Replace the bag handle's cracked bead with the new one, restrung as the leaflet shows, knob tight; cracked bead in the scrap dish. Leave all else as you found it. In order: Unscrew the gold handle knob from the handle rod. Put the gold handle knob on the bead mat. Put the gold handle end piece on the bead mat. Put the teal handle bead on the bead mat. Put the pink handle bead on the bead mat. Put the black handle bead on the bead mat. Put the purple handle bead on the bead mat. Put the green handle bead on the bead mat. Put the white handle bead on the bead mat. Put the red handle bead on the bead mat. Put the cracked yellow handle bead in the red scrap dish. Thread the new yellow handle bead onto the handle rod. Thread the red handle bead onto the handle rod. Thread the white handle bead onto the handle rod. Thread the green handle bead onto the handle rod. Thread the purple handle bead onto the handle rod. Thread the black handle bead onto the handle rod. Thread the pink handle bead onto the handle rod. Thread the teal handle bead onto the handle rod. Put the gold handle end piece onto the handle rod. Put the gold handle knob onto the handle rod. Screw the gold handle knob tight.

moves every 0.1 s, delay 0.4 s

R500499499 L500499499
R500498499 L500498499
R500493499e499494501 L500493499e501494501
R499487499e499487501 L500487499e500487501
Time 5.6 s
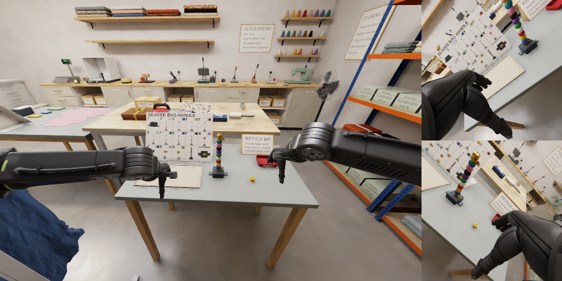C531 R555587344500600500498500600081t513490603i518589604m503590605r489590602l476588586e615543271 L457599339500600500502500400081t513510603i518411604m503410605r489410602l476412586e391540281

R499479499e499479501 L500479499e500479501
R499472498e499474501 L500472499e500475500
R500467498e499472501 L500467499e500472500
R500466499e499471501 L500466499e500471500
R500468499e499471501 L499469499e500471500
R500471499e499472501 L499471499e500472500
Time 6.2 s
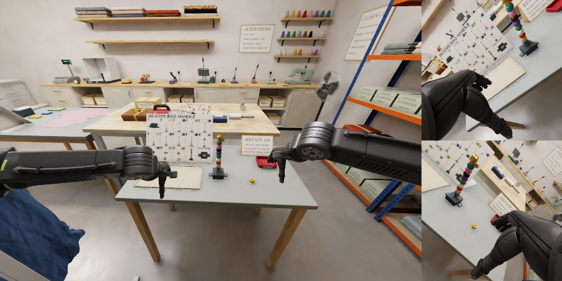C531 R555586344500600500498500600081t513490603i518589604m503590605r489590602l476588586e615543271 L457598339500600500502500400081t513510603i518411604m503410605r489410602l476412586e391540281

R500473499e499473501 L499473499e500474500
R500474499e499474501 L500474499e500475501
R500473499e499474501 L500473498e501474501
R500474499e499474501 L500474498e501474501
R500475499e499475501 L500475499e501475501
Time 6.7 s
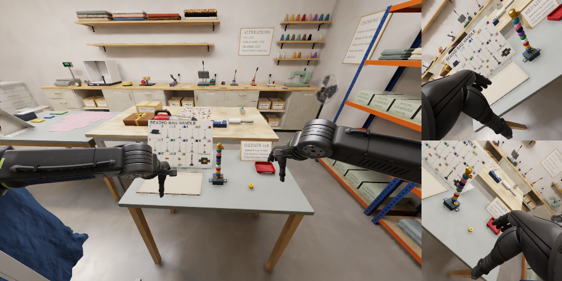C531 R555585344500600500498500600081t513490603i518589604m503590605r489590602l476588586e614542271 L457597339500600500502500400081t513510603i518411604m503410605r489410602l476412586e391540281

R499476499e499476502 L500476499e501476501
R499475499e499476502 L500476499e500476501
R499473499e499475502 L500474499e500475501
R500473499e500474501 L499473499e500474501
R500472498e500472501 L499472499e500473501
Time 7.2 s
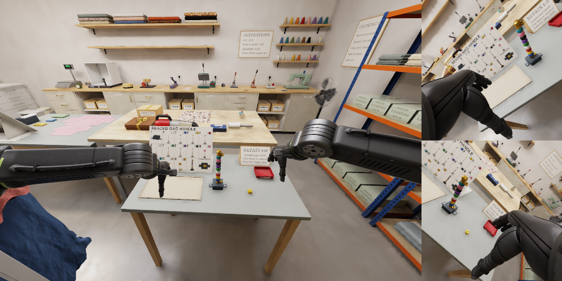C531 R555585344500600500498500600081t513490603i518589604m503590605r489590602l476588586e614542271 L457597338500600500502500400081t513510603i518411604m503410605r489410602l476412586e391539281

R500473498e500471501 L499473499e500472501
R500476498e500471501 L500476498e501472502
R500482499e499478501 L500482498e501478502
R499489499 L500489499
hold
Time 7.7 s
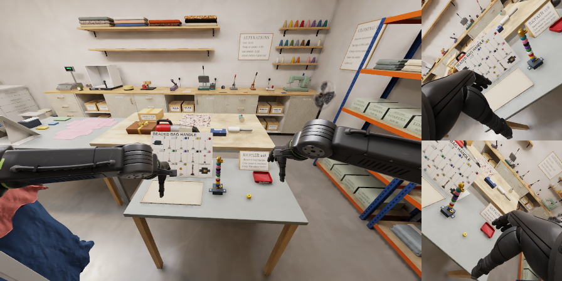C531 R555585344500600500498500600081t513490603i518589604m503590605r489590602l476588586e615543271 L457597339500600500502500400081t513510603i518411604m503410605r489410602l476412586e391540281

hold
hold
hold
hold
L505488498
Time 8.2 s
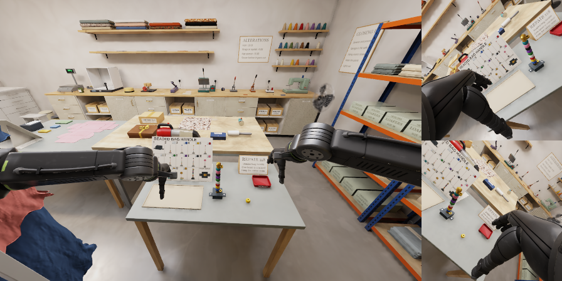C531 R555587344500600500498500600081t513490603i518589604m503590605r489590602l476588586e614543271 L457599339500600500502500400081t513510603i518411604m503410605r489410602l476412586e391540281

L511476499
L519460499e517470504
L524452499e523458502
L524452499e524456500
L520460498e520466499
L512474499e513480499
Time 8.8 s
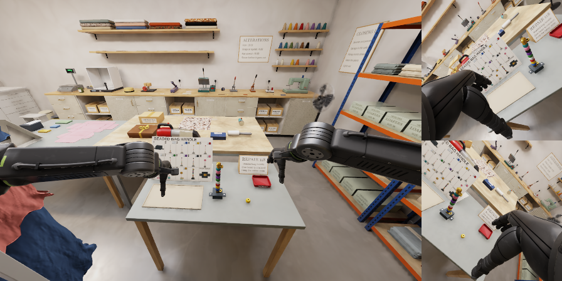C531 R555586344500600500498500600081t513490603i518589604m503590605r489590602l476588586e615543271 L460594339500600500502500400081t513510603i518411604m503410605r489410602l476412586e392539281

L505487499
hold
hold
hold
hold
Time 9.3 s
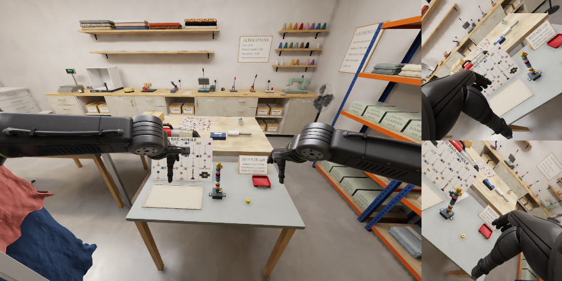C531 R555587344500600500498500600081t513490603i518589604m503590605r489590602l476588586e614543272 L467579339500600500502500400081t513510603i518411604m503410605r489410602l476412586e400524282

hold
hold
L499499498
hold
hold
L499499498
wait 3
Ri501500500r500493501l500499501
Rm501500500r500468497l501483506
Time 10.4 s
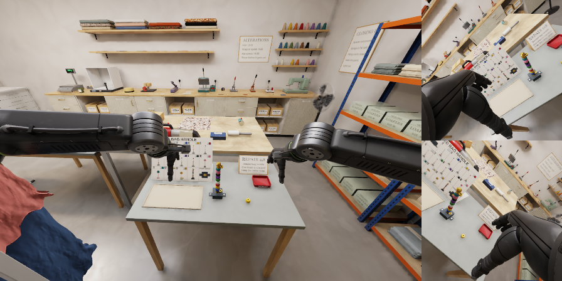C531 R555587344500600500498500600081t513490603i518589604m503590605r489590602l476588586e614543271 L467578338500600500502500400081t513510603i518411604m503410605r489410602l476412586e400524281

Ri502500500m502500500r501447475l505457499
Rr502456458l506448476
Rr501478462l504466460
Rr500497480
Rr500500492l500501485
Rr501500496l500500496
R499500499r501500498l500500498
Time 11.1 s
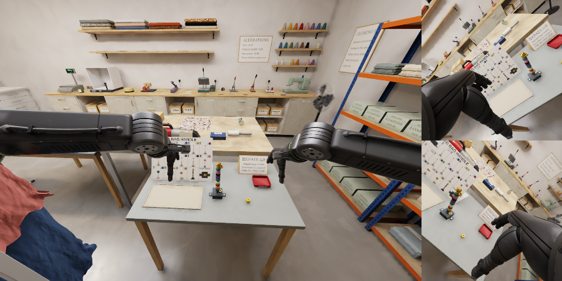C531 R555587344500600500498500600081t513490603i520589604m505590605r491535570l482536575e614543271 L467578338500600500502500400081t513510603i518411604m503410605r489410602l476412586e400524281

R493503499498503501500r500500498
R484509499494507503500r500500499e487492516
R471516500490513505500e477485527
R460524500486520505500e465479537
R453531498484527504500e450475545
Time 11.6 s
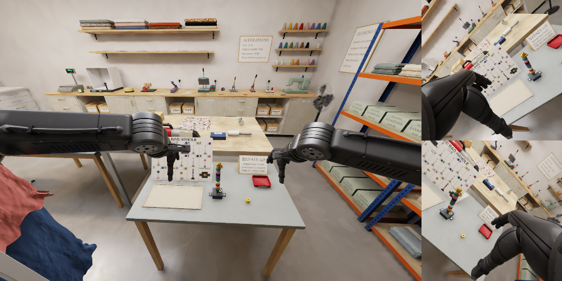C531 R555587344500600500498500600081t513489603i520589604m505590605r492534557l482533551e614543271 L467578338500600500502500400081t513510603i518411604m503410605r489410602l476412586e400524281

R450535496484534501500e439473547
R451536495488540498500e427472546
R456535494493544494500e419473541
R463533495499546490500e413476534
R470528496505545488500e413481526
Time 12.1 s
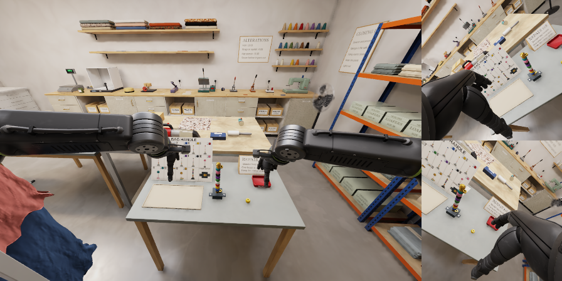C531 R544594344493599486517515597081t513489603i520589604m505590605r492534556l482533550e604537282 L467579338500600500502500400081t513510603i518411604m503410605r489410602l476412586e400524281

R477521498510541487500e418485517
R483515499513535488500e428490510
R489509499513527489500e442495505
R493505499510519492500e460498502
R497502499507510496500e477500501
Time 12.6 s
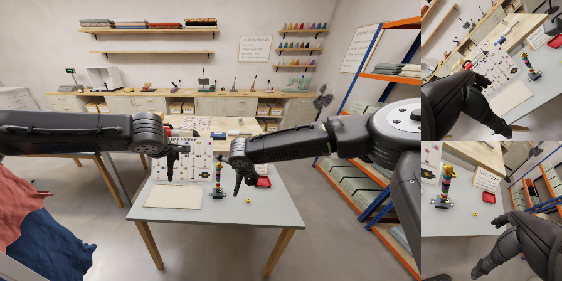C531 R527608342490598482569520569081t513489603i520589604m505590605r492534556l482533550e574527298 L467578338500600500502500400081t513510603i518411604m503410605r489410602l476412586e400524281

hold
hold
hold
R501499499500500500500
hold
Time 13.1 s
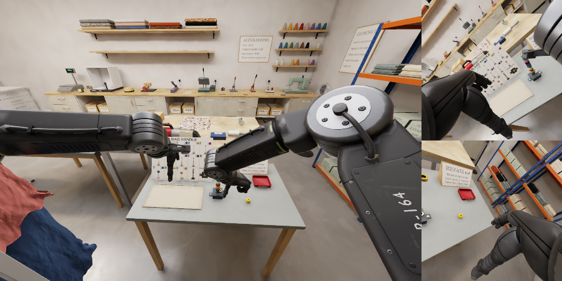C531 R522613342500600499591501540081t513489603i520589604m505590605r492534556l482533550e552524300 L467578338500600500502500400081t513510603i518411604m503410605r489410602l476412586e400524281

B501500500
B506502499
B515506498
B525509497
B534512496
B541514495
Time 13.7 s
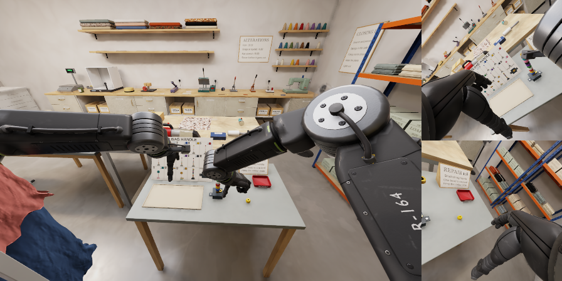C531 R522613343500600500592500540081t513489603i520589604m505590605r492534556l482533550e551523300 L467578338500600500502500400081t513510603i518411604m503410605r489410602l476412586e400524281

B546516494
B550517494
B551518494
B551518494
B548517494
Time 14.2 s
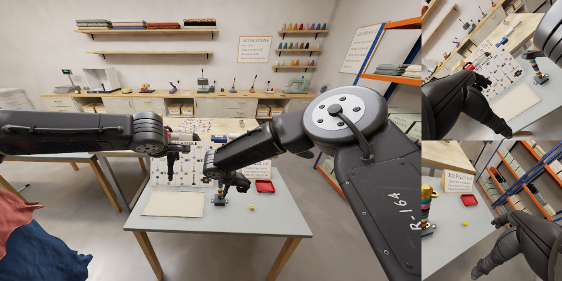C531 R522613343500600500592500540081t513489603i520589604m505590605r492534556l482533550e551524301 L467578339500600500502500400081t513510603i518411604m503410605r489410602l476412586e400524282

B543515494
B537513495
B530510497
B520507498
B510504499
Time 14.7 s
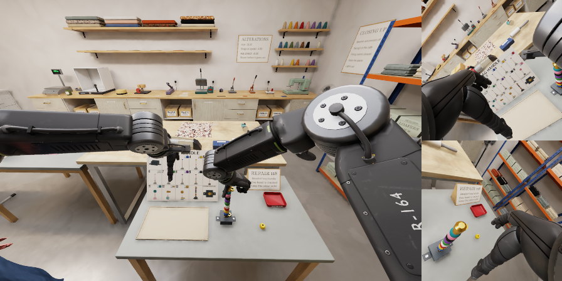C531 R522613342500600500592500540081t513489603i520589604m505590605r492534556l482533550e551523300 L467579338500600500502500400081t513510603i518411604m503410605r489410602l476412586e400524281

hold
hold
hold
hold
hold
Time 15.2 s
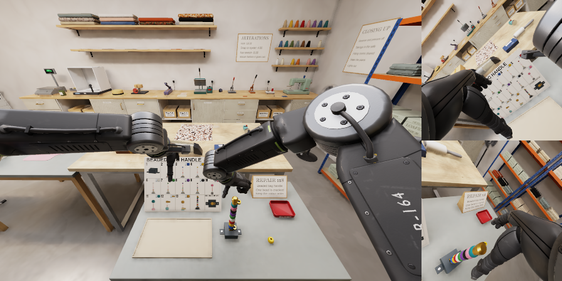C531 R522613342500600500592500540081t513489603i520589604m505590605r492534556l482533550e552523298 L468579337500600500502500400081t513510603i518411604m503410605r489410602l476412586e400524279

hold
hold
hold
R501507496t500503501i500494501m500497500
R501516495t500509501i500488501m500491500
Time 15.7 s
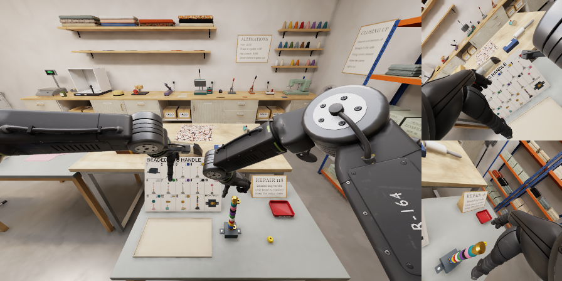C531 R522613343500600500592500540081t513489603i520589604m505590605r492534556l482533550e551524300 L467578338500600500502500400081t513510603i518411604m503410605r489410602l476412586e400524281

R501523495t500512501i500486501m500488500
R501524495t500511500i500489500m500488500
R501517496t500511500i500489500m500488500
R501509496t500512500i500489500m500488500
Rt500512500i500496500m500488500
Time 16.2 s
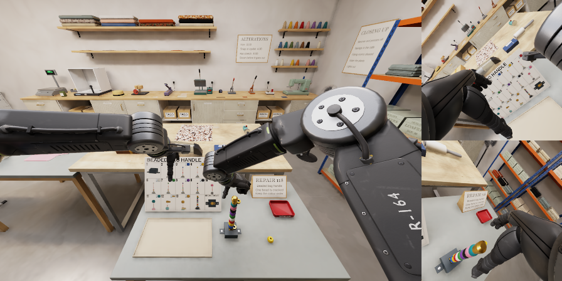C531 R522615342500600500592500539078t513493604i520582605m505586605r492534556l482533550e551525301 L467578338500600500502500400081t513510603i518411604m503410605r489410602l476412586e400524281

Rt500505500i500495500m500495500
Rt500503500m500496500
Rt500503499m500498499
Rt501519496i499491498m500490497r500500498l501500498
Rt500501500i500499500m500499500r500500499l501500500
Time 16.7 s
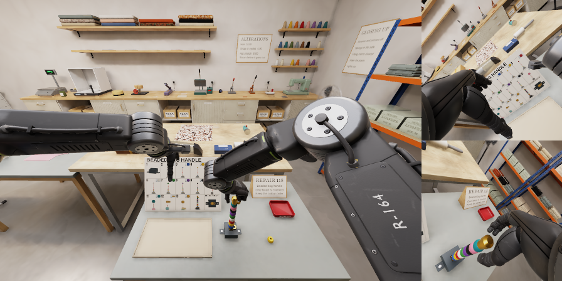C531 R522621341500600500592500540039t513513605i520565606m505565605r492534556l482533550e550528302 L467578338500600500502500400081t513510603i518411604m503410605r489410602l476412586e400524281

R501499498t500497501i500502500m500502501r500500501
Rt499492502r500500501l500500501
hold
Rt500499500
hold
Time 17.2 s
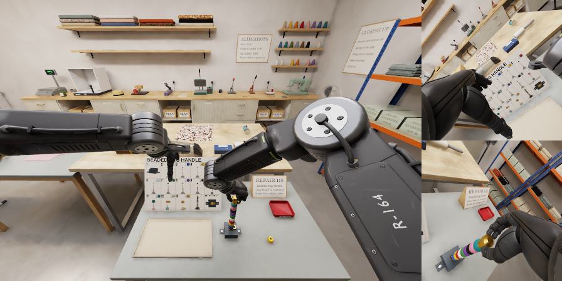C531 R522621341500600500592500540022t513523603i519558605m505558604r492534554l482533549e550528302 L467578338500600500502500400081t513510603i518411604m503410605r489410602l476412586e400524281

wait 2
R501499499501499500500t500506500i500495500m500495500
R501500500501498500500t500510500i500490500m500490500
Rt500504500i500498500m500498500
Rt501511498i500495499m500495499r500500498l500500498
Rt502517494i499493497m500494497
Rt502520493i499490497m500491496r500500497l501500498
Rt502518494i499490497l501500498
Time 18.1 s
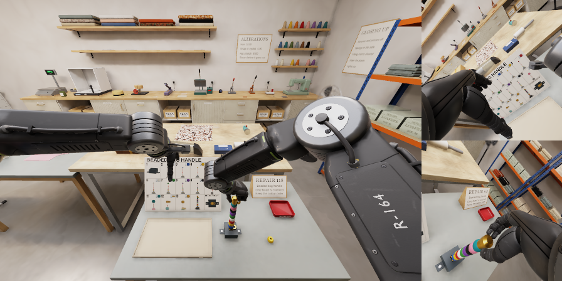C531 R522621341500600500591500540024t513521605i520557605m505557605r492534556l482533550e550528302 L467578338500600500502500400081t513510603i518411604m503410605r489410602l476412586e400524281

Ri498488497m499491497r500500498
Rr500500498l500500498
R501499498500499500500t501518494r500500498l500500498
R501499499500494500500
R501499499500488500500t502519493i499489497r500500498l500501498
R500499499500484500500
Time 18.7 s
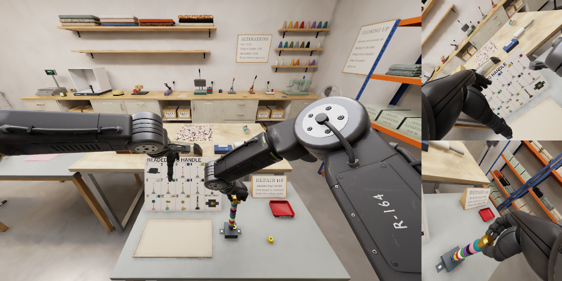C531 R522621341500600501591500541018t513525604i520556605m505555604r492533552l483533547e550528302 L467578338500600500502500400081t513510603i518411604m503410605r489410602l476412586e400524281

R501499498500482500500e515501500
R500499498500481500500r500501499l500501499
R501499498500479500500e522506501
R501499499500477500500e525506501
R501499499500474500500t500518494r499501499
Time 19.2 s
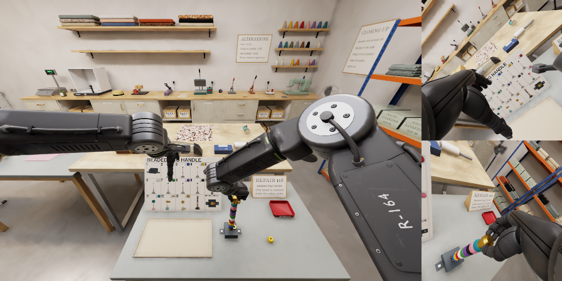C531 R522621341500600500585500552017t513525604i520556605m504554605r492533549l482534544e551527302 L467578338500600500502500400081t513510603i518411604m503410605r489410602l476412586e400524281

R501499499500469500500
R500499499500464500500e536507496
R500500498500456500500e553520495
R500500498500450501500e568533491
R501500498500441501500e578543484
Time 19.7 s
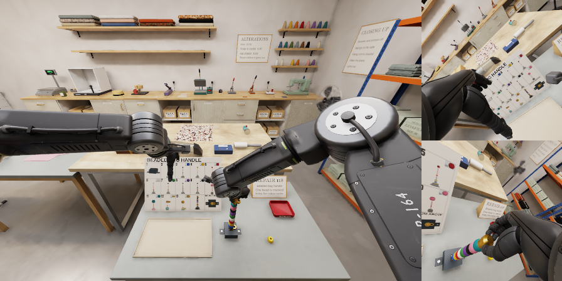C531 R522622341500600500565500576018t513525604i520556605m504554605r492535548l482535543e559528302 L467579338500600500502500400081t513510603i518411604m503410605r489410602l476412586e400524281

R502499499500434501500e576544477
R503499499501429500500e564537474
R503500499501429501500e545523477
R502500499501435501500
R501499500501443502500e510503493
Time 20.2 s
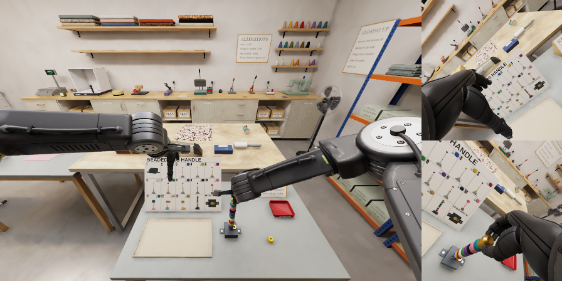C531 R522621341500600499503501600018t513525604i520556605m504554605r491535548l482535543e580536299 L467578338500600500502500400081t513510603i518411604m503410605r489410602l476412586e400524281

R500499502501449502500e509519497
R499499503501448502500e508543501
R499499501500442502500
R500499499499435502500
R499499498499429502500
